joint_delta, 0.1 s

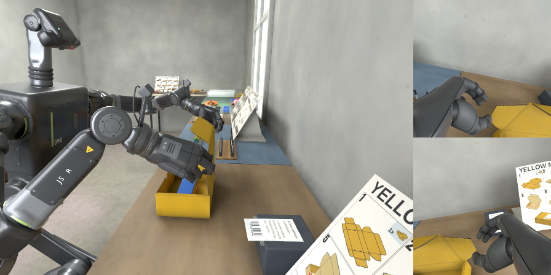R joints 53 44 -19 113 56 -76 71, 571 -200 196, 22 69 -69, 95 -31 0, 26, tips 15 26 124, 24 67 125, 6 68 125, -10 40 66, -22 39 59. L joints 75 63 -57 113 61 -50 90, 580 197 188, 26 -72 -65, -94 -34 0, 26, tips 15 -26 125, 24 -67 125, 6 -67 125, -10 -40 67, -21 -39 59. Torso joints 191. Base. Camera 644 -730 421, -9 96 -28, 100 10 0

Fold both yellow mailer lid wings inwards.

R469492512490482542508501t500500499m501500500r500500500l500500500 L498500500501497501502499t500500500i500501500m500500500r500500500l500500500 B500500500
